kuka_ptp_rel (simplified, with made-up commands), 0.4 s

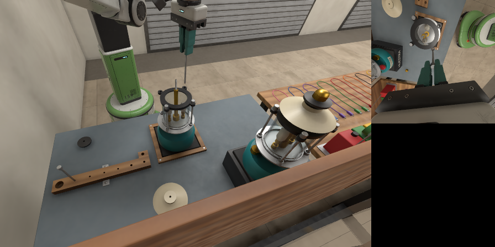R joints 55 113 -75 115 -63 94 144, 668 49 391, -1 -1 -100, -99 -17 1, 12. Torso joints 446. Base. Camera 1107 -257 637, -54 39 -75, 55 83 4

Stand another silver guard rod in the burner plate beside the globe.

PTP_REL {A1 -0.07, A2 -1.50, A3 -2.47, A4 1.83, A5 -2.37, A6 -2.06, A7 0.70}
GRIP(9.0)
